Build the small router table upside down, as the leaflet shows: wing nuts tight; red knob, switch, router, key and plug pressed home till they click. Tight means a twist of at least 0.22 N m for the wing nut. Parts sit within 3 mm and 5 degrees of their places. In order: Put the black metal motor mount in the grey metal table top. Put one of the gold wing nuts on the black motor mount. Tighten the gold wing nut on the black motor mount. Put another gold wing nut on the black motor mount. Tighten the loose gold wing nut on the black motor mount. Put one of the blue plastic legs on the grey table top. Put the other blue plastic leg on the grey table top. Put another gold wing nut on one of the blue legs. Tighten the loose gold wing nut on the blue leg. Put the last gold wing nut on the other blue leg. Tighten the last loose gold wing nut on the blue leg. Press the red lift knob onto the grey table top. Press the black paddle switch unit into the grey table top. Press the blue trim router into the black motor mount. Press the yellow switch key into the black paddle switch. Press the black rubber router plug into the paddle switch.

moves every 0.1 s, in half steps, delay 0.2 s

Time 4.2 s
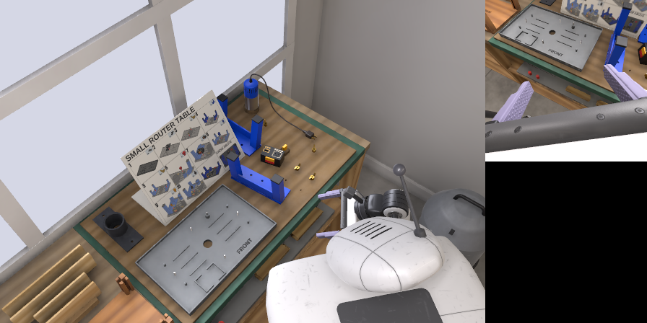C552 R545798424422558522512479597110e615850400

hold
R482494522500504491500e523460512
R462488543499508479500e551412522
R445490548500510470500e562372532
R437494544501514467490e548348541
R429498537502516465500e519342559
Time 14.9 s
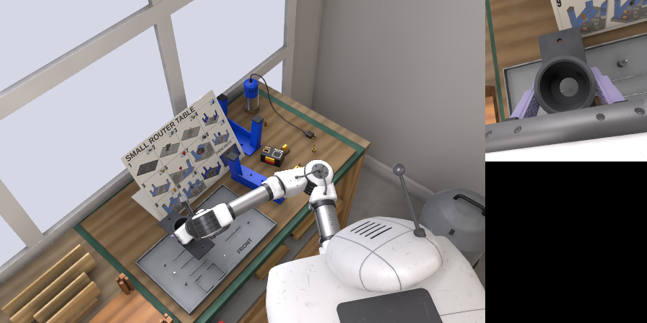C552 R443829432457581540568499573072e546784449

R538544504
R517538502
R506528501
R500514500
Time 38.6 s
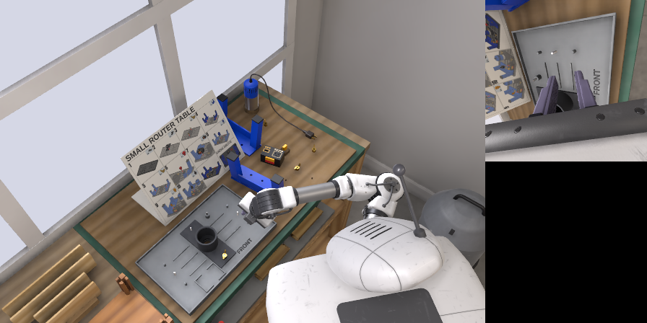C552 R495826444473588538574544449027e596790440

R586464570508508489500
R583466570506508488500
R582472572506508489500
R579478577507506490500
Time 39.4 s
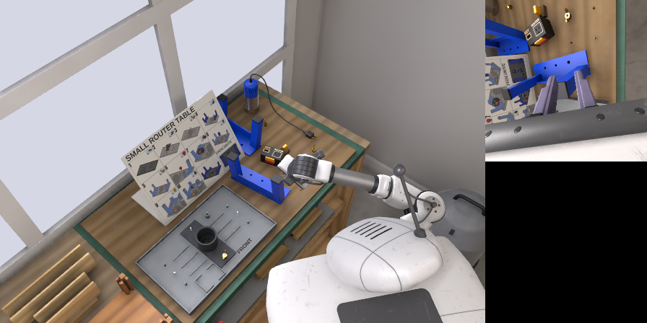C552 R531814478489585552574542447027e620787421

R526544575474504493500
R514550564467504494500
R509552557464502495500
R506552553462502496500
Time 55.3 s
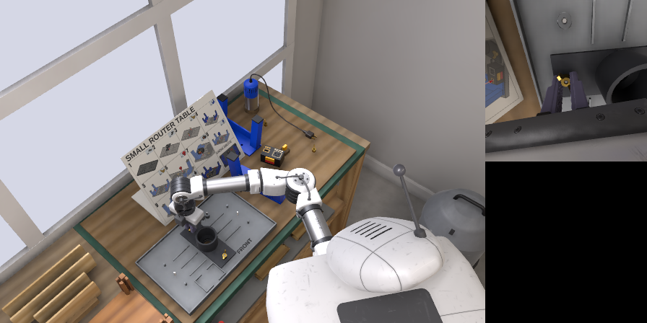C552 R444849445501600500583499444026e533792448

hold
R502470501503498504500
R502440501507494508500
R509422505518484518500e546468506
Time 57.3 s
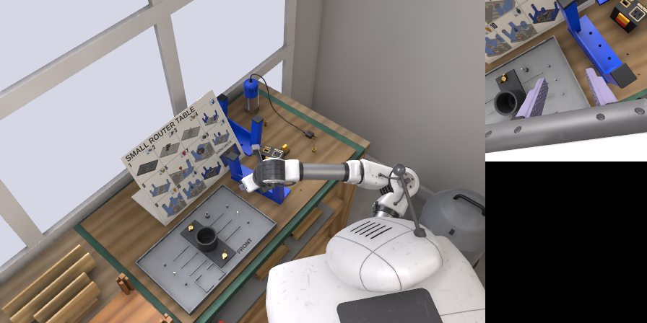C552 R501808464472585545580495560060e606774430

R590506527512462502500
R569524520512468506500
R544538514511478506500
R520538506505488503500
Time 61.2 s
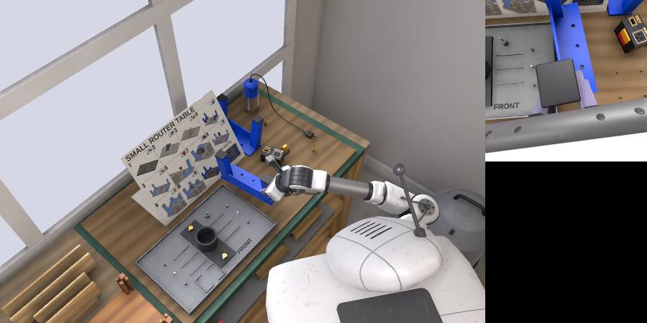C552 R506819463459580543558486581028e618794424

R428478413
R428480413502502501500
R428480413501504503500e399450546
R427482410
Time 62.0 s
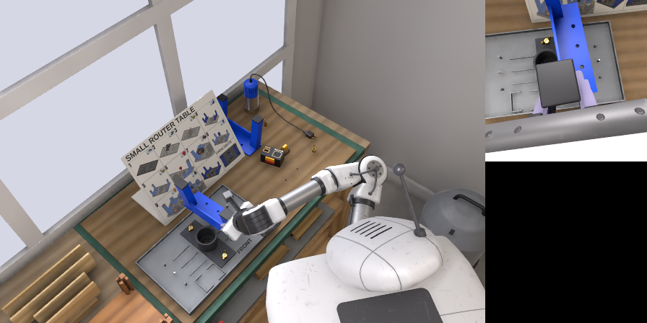C552 R475811426461580546562486577028e580771443

R429494411501502503500e352490499
R429498411501502503500e353496488
R429506411501502503500e360486470
R431512412
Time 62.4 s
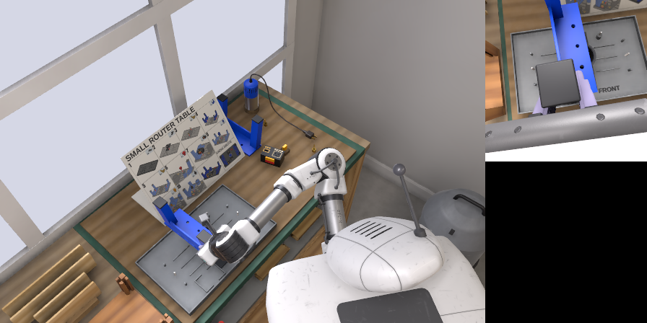C552 R460810407462580547564486575028e549763444

R434524418501502503500
R441538426
R457550448
R477554470502500501500
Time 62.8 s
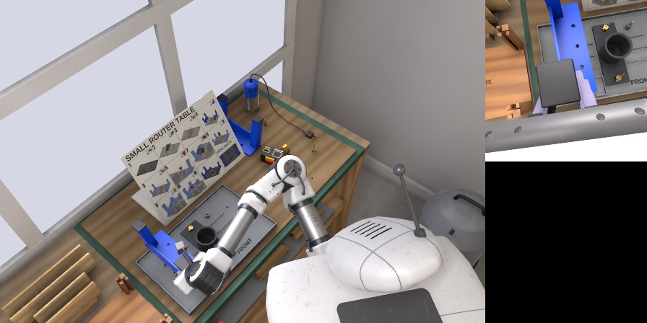C552 R445814389463579548566486574028e521760436

R492544489
R498530499
R501514503
R502504501
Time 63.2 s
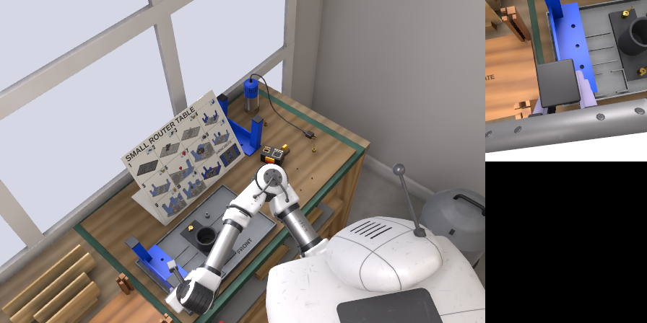C552 R441825383463579548566486574028e509763431

hold
hold
R501506498
R502514496502502501500
R501520498
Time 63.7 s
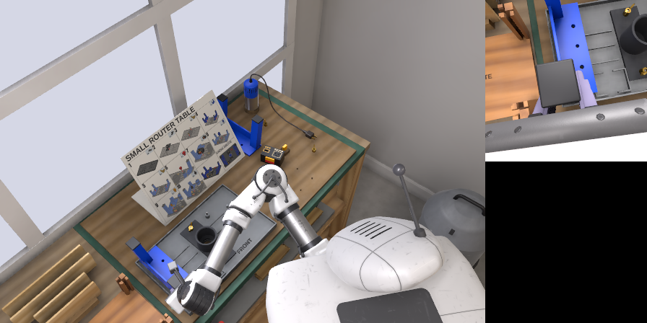C552 R441827384463579548566486574028e508764431

R500520500
R500518500
R500518500
R500510500
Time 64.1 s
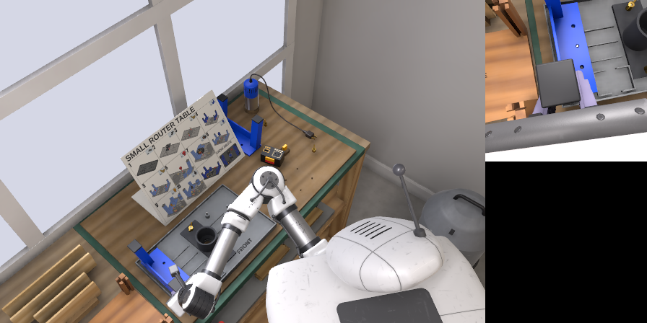C552 R441831383464579549567486573028e507765431

hold
hold
R500500500500500500523
hold
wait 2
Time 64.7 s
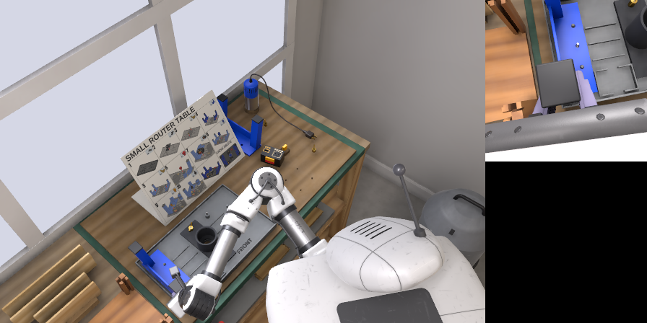C552 R441833383464579549567486573028e506766431

hold
hold
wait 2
R500472500
R501442498
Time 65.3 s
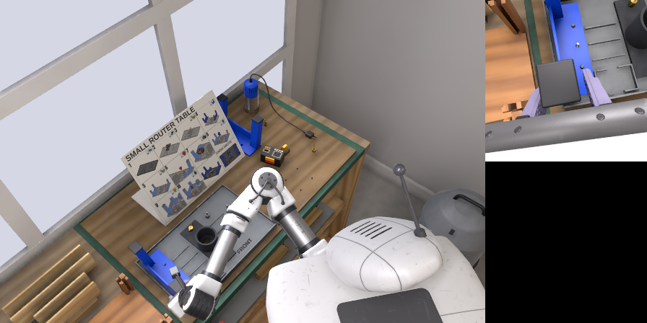C552 R441833383464579549567486573051e506766431

R501426498
R502424501500500500509
R504422509497500501500
R509424521494498503500
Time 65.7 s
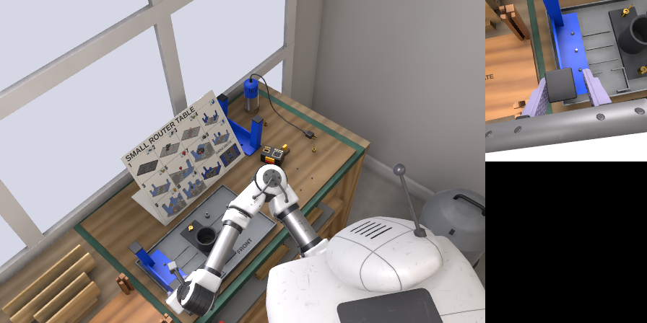C552 R441821383464579549567486573051e510760430

R521444551488498505500
R534468581485496508500e609536564
R540484596482496509500
R541490598483496507500
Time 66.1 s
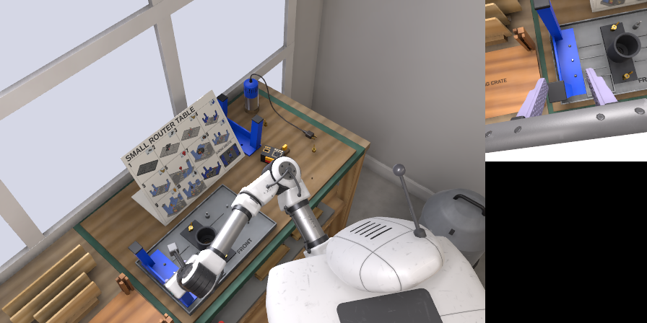C552 R444807391461581543566492575060e526761438

R541494598487498504500
R543496599492498503500
R545498600496500500500
R545496600499502497500
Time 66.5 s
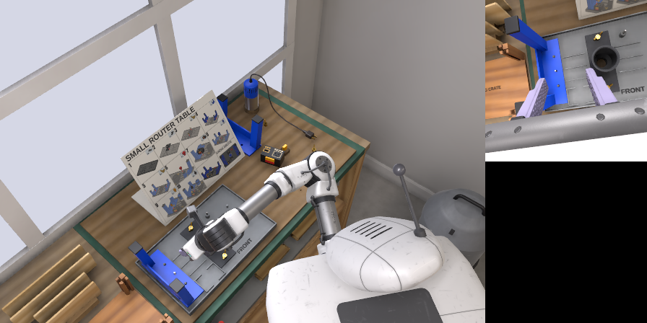C552 R452805409456584533564504576060e546770446

R546498603505504494500
R546498603510506494500
R546498603511506492500e556514493
R546498603511506492500
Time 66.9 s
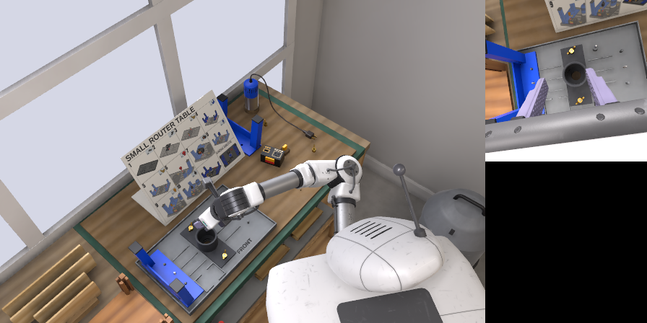C552 R462804431458585533565503576060e566777448

R546500603511506492500
R546498603513506493500
R546498601511506492500
R546498601508506493500
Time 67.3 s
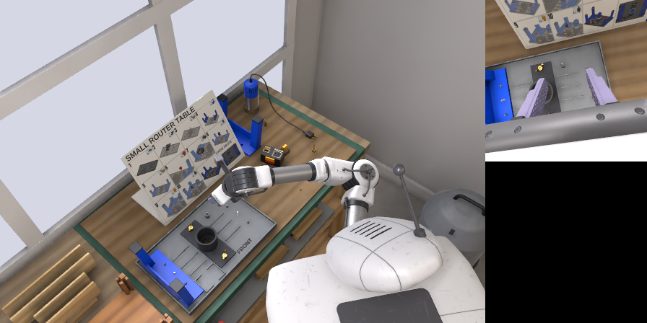C552 R472804453464584541568494573060e578780446

R546500603508506493500
R546500603508506493500
R546500601508506493500
R546502601507504495500
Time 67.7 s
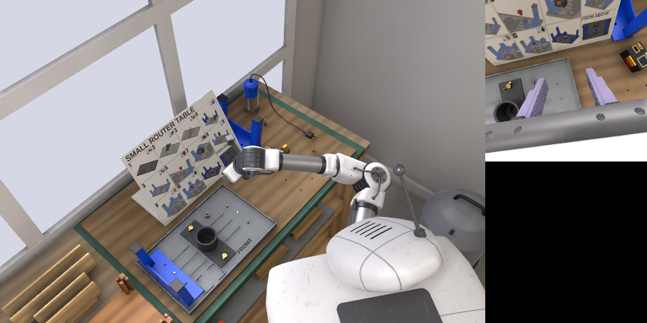C552 R483804478471582549570484569060e586781443

R545502600503502499500
R543502599497500505500
R541504598494498511500
R540506596492496516500
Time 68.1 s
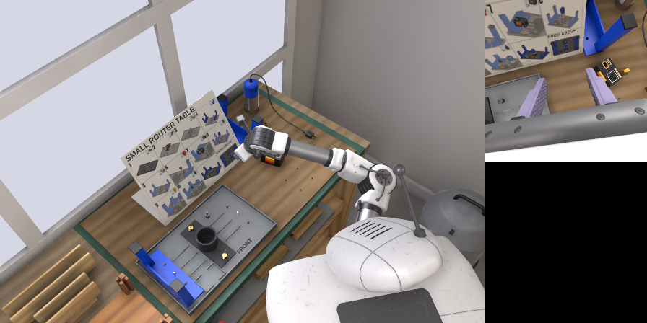C552 R491804497474582552571480567060e589782442

R539506595488496519500
R539508595487494520500
R536512591486492522500
R534518586486494522500
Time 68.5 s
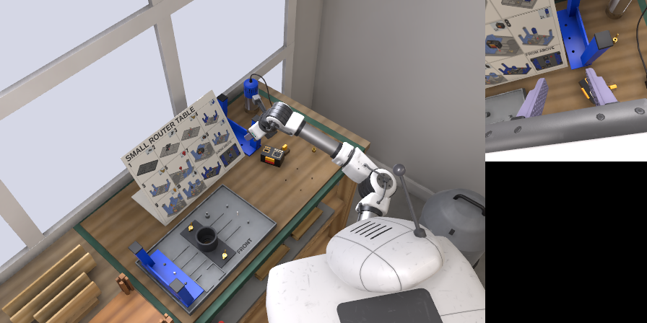C552 R500805518465582545571492570060e590788443

R527528568489496517500
R518536548492496511500
R508534524
R503526508
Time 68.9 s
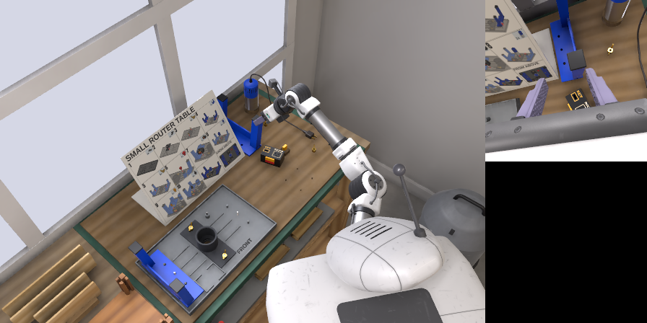C552 R507809536451580535568510573060e584793445

R500514500
hold
hold
hold
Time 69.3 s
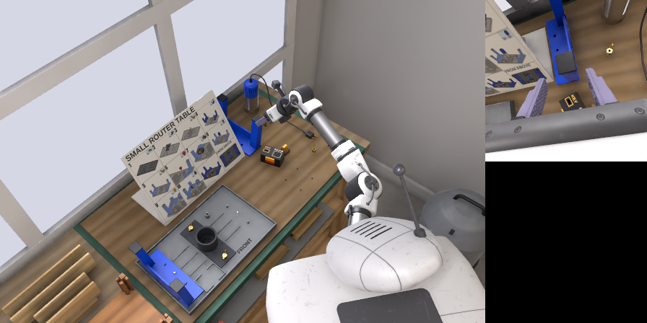C552 R508815539449579533567513573060e582796446

R490524506
R477548513
R470564518
R472564519
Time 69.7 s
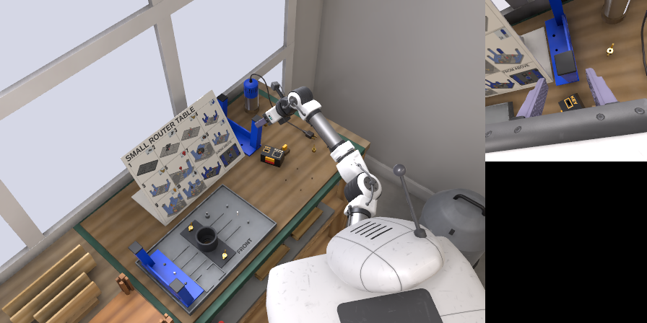C552 R507818540449579533567513573060e582797446

R476560517
R480550512
R486536509
R493522505
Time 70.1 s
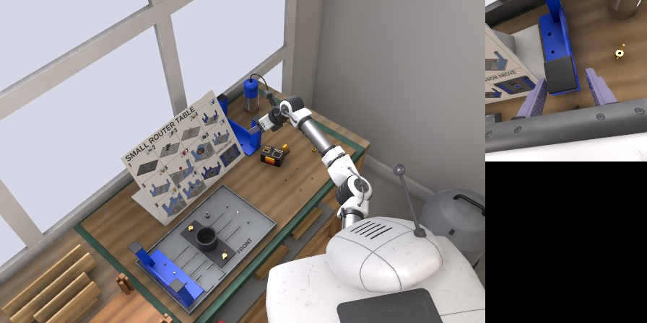C552 R501831543449579533567513573060e576802448

R496510503
hold
R500500500
hold
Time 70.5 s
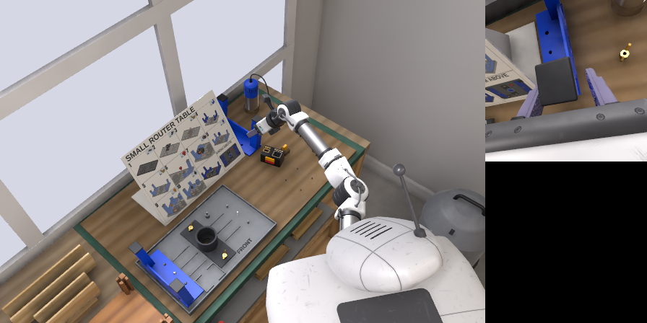C552 R500835544449579533567513573060e573805448

R500500500500500500460
R500500500500500500460
R500500500500500500460
R500500500500500500460
R500500500500500500462
hold
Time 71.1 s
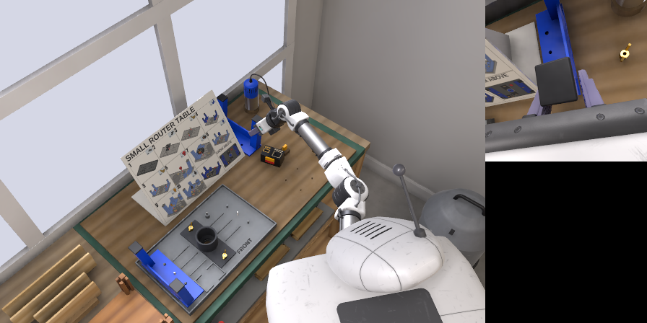C552 R500835544449579533567513573028e573805448

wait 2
R500470500
R503438499e493472505
R504406500
R512394499501500503500
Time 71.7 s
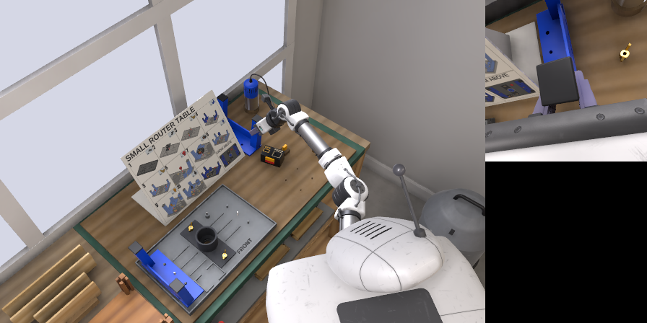C552 R500832545450580532567513573028e572802449

R516388499
R518390500
R515392497
R515390490
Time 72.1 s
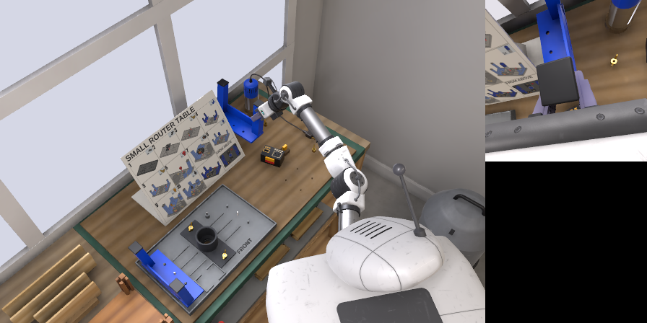C552 R502813545449580532567513573028e571792449

R516392482
R515396472
R512408452501498503500
R506424433
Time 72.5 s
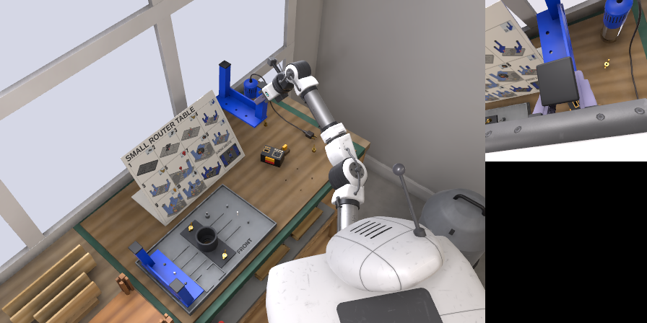C552 R506787542450580532567513573028e568776447

R500458414
R491494401e584534483
R488526399501498503500
R484544406
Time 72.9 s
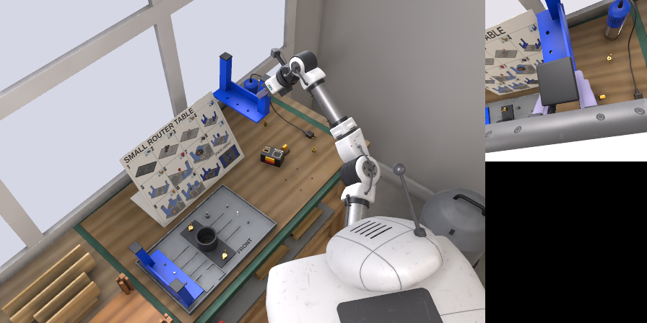C552 R507775526450580533568512573028e583776443

R482558414
R482568423
R482578432
R481580441
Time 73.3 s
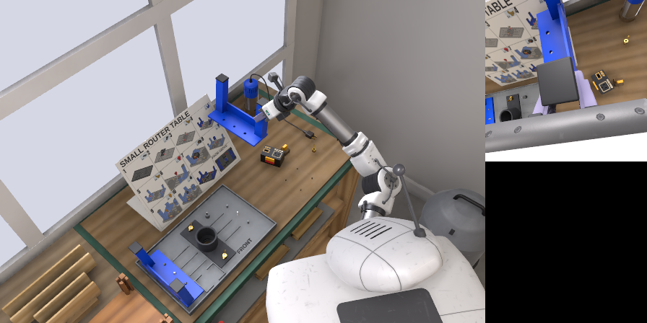C552 R503785506449579533567512573028e596786440

R485570451
R488556462500500500500
R491538475
R495524484e505522498
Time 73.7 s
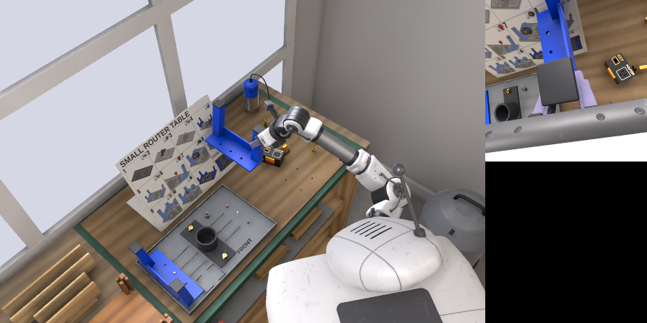C552 R500801494449580532567513573028e601794437

R497512492
hold
hold
B499500500
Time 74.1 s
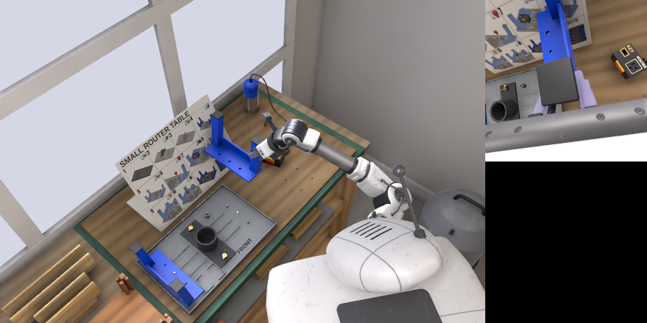C552 R499805491449579532567513573028e602797437

B492497499
B479492498
B465486496
B454482495
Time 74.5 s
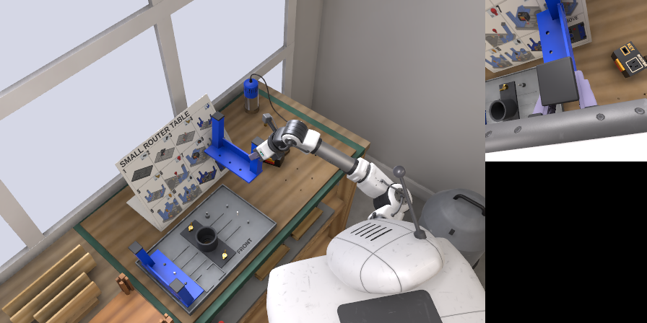C552 R501807488450580532567513573028e604797433

B448480494
B448480494
R500498500501500503500 B452481494
R500498500 B460484495
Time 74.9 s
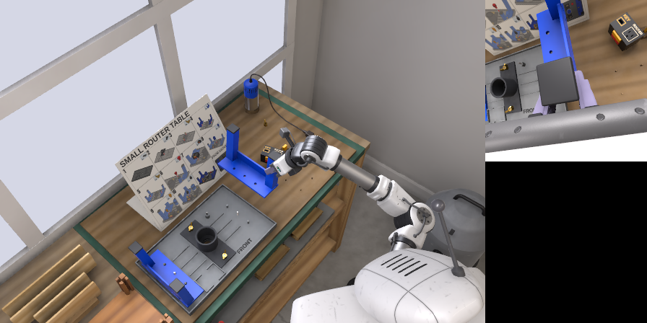C552 R514806472450580533568513572028e614797419

B473489497
B488496499
hold
hold
